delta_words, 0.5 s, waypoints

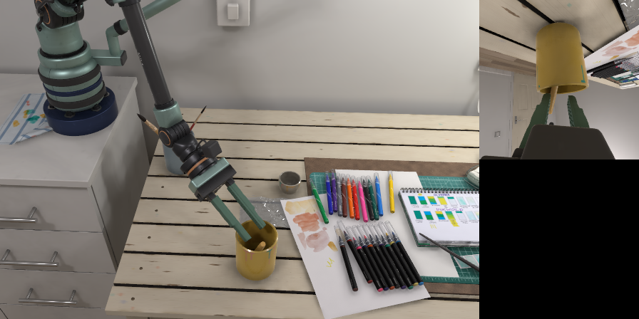R 24 596 491, 63 51 -58, 74 -17 65, 26. Camera 1462, 0 66 75, 100 0 0

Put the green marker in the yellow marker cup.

R left 12 up 68 away 19 tipaway 3 cw 1 tipright 2
